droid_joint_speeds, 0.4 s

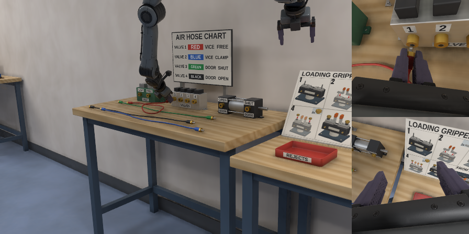R joints -48 20 -25 144 25 -49 165, 268 -158 1204, 64 16 -75, 31 -95 6, 94. L joints 16 35 -79 19 29 9 -111, 415 586 899, 75 17 -64, -11 -92 -37, 14. Torso joints 772. Base. Camera -1043 -645 1230, 76 62 -22, 62 -78 -4

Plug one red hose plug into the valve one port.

[-0.03, 0.00, -0.01, 0.00, 0.01, 0.02, -0.01, 0.00, -0.13, 0.04, 0.14, 0.07, 0.05, 0.04, -0.09, 1.00, 0.001, 0.002, 0.000, -0.008]
